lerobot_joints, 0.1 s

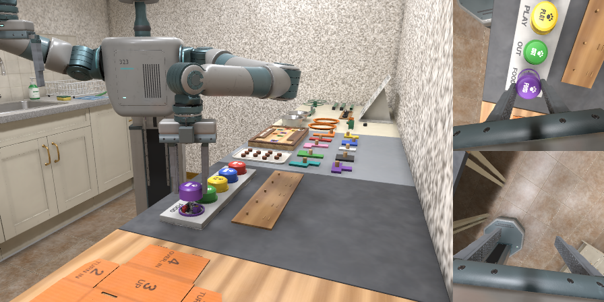R joints 128 56 -99 124 -60 97 -112, 441 -280 315, 0 0 -100, 0 -100 0, 128. L joints 82 38 -80 92 -96 95 51, 658 234 80, 0 0 -100, 2 100 0, 56. Torso joints 696. Base. Camera 1416 322 387, -96 0 -27, 0 100 0
{"right_j1.pos": 127.7, "right_j2.pos": 56.0, "right_j3.pos": -99.4, "right_j4.pos": 123.7, "right_j5.pos": -60.5, "right_j6.pos": 96.7, "right_j7.pos": -112.2, "right_grip.pos": 100, "left_j1.pos": 82.0, "left_j2.pos": 38.4, "left_j3.pos": -80.5, "left_j4.pos": 91.5, "left_j5.pos": -96.3, "left_j6.pos": 94.7, "left_j7.pos": 51.1, "left_grip.pos": 44, "t1.pos": 696.1, "forward.pos": 0.0, "left.pos": 0.0, "turn_left.pos": 0.0}

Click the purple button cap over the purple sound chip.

{"right_j1.pos": 127.7, "right_j2.pos": 56.0, "right_j3.pos": -99.4, "right_j4.pos": 123.7, "right_j5.pos": -60.5, "right_j6.pos": 96.7, "right_j7.pos": -112.2, "right_grip.pos": 100, "left_j1.pos": 81.5, "left_j2.pos": 38.2, "left_j3.pos": -80.7, "left_j4.pos": 91.2, "left_j5.pos": -96.8, "left_j6.pos": 94.2, "left_j7.pos": 50.9, "left_grip.pos": 36, "t1.pos": 696.0, "forward.pos": 0.0, "left.pos": -0.1, "turn_left.pos": 0.0}
